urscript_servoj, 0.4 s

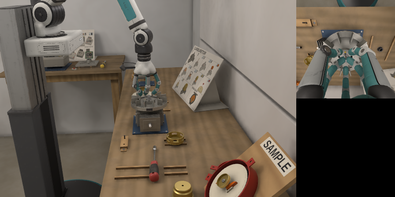R joints 19 41 114 -1 26 -55, 505 -152 998, -1 0 -100, 80 60 -1, 33, tips 0 -26 146, 24 -8 146, 6 7 145, -22 31 146, -7 -3 144. Torso joints 888. Base. Camera 544 -1494 1446, -2 94 -34, 100 1 -4
servoj([0.3288, 0.7104, 1.9829, -0.0101, 0.4544, -0.9668])
rq_move(202)
set_thumb([0.000, -0.026, 0.146])
set_index([0.024, -0.008, 0.146])
set_middle([0.006, 0.007, 0.145])
set_ring([-0.022, 0.031, 0.146])
set_little([-0.007, -0.003, 0.144])
set_torso([0.888])
set_base([0.000, 0.000, 0.0000])

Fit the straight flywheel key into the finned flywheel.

servoj([0.3296, 0.7241, 1.9845, -0.0106, 0.4320, -0.9672])
rq_move(226)
set_middle([0.000, 0.001, 0.140])
set_ring([-0.022, 0.032, 0.147])
set_little([0.000, 0.002, 0.139])
